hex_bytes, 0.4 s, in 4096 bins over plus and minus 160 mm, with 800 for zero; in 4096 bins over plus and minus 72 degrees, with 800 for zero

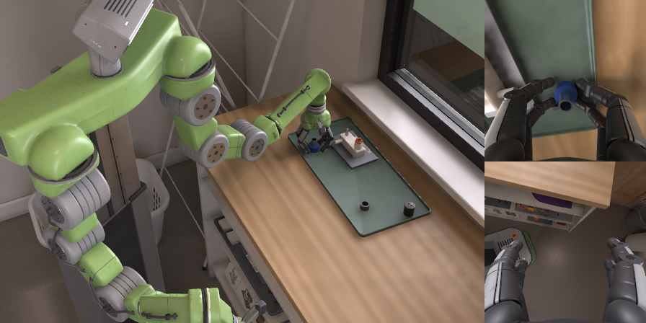R -7 1252 755, 41 90 14, 58 -14 -80, 126, tips 18 -74 147, 18 74 147, -18 74 147, -18 -74 147. L 188 1370 1594, 0 100 0, -99 0 -16, 32, tips 18 24 147, 18 -24 147, -18 -24 146, -18 24 147. Base. Camera 1391, -2 67 74, 100 4 0

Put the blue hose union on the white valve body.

8008008008008008000008008008008008008008008008008008008007FE800805800800800D258007BF7FD8008467FF80083F7FA8007BC7F9800800800
